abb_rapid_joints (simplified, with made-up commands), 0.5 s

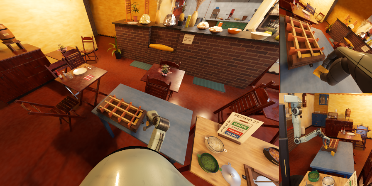R joints 33 -4 130 22 -92 -29, 467 -141 155, 4 0 -100, 100 6 4, 16, tips 20 38 148, 30 72 150, 8 72 150, -14 51 68. Torso joints 745. Base. Head -7 46. Camera 110 -10 887, 69 -8 -72, -12 -99 0
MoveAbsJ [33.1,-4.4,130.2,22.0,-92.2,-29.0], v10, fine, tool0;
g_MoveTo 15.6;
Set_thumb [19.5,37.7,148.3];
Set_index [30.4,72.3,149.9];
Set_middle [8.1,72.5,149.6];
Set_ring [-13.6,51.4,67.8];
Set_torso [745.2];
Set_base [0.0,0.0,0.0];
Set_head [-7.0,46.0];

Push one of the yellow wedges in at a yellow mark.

MoveAbsJ [28.3,1.5,123.3,31.5,-96.8,-41.4], v150, fine, tool0;
g_MoveTo 0.8;
Set_thumb [22.0,60.4,140.6];
Set_index [28.6,60.2,145.9];
Set_middle [7.4,61.5,144.6];
Set_ring [-13.6,50.6,68.4];
